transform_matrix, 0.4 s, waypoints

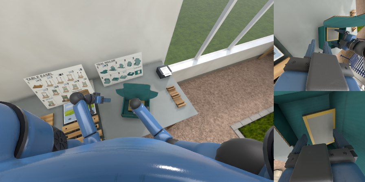R 425 32 58, 29 0 -96, 96 -1 29, 90. L 415 249 180, 36 -50 -79, -22 -86 45, 30. Base. Camera 96 4 887, 50 3 -86, 7 -100 0
right matrix: 0.012 0.956 0.294 0.425 1.000 -0.013 0.001 0.032 0.005 0.294 -0.956 0.058; gripper: 0.090
left matrix: 0.906 -0.220 0.361 0.415 -0.010 -0.864 -0.503 0.249 0.423 0.453 -0.785 0.180; gripper: 0.030
base: 0.000 0.000 0.000

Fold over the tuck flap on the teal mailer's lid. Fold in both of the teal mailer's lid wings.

right matrix: 0.012 0.961 0.276 0.422 1.000 -0.012 0.000 0.028 0.003 0.276 -0.961 0.086; gripper: 0.050
left matrix: 0.954 -0.074 0.291 0.423 0.097 -0.842 -0.531 0.244 0.285 0.535 -0.796 0.188
